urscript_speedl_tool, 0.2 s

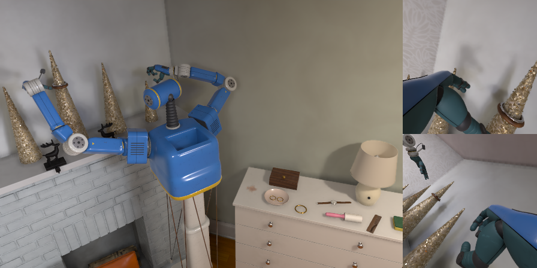R -353 676 1889, -74 65 19, -63 -76 15, 17, tips 17 24 106, 17 69 108, 7 44 74. L -890 584 1590, 10 48 87, 98 10 -16, 96, tips 15 11 123, 21 -104 125, 4 -104 125. Base. Camera 1550, -3 50 86, 100 6 0

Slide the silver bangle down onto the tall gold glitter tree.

halt
